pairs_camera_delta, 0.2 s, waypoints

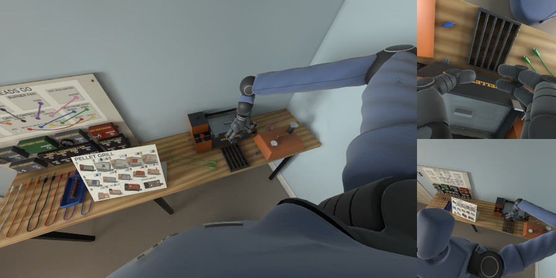R 182 -5 903, 0 62 79, -85 41 -32, 37, tips 0 -31 159, 15 29 160, -15 29 160. Base. Head -14 52. Camera 854, 0 -62 -79

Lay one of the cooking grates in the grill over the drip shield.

position x=+3 y=+33 z=+5 rotation rx=-0.3 ry=+6.9 rz=+8.9 grip=+1 thumb thumb_x=+0 thumb_y=+0 thumb_z=+0 index index_x=+0 index_y=+0 index_z=+0 middle middle_x=+0 middle_y=+1 middle_z=+0 | base forward=+0 left=+0 turn_left=+0.0
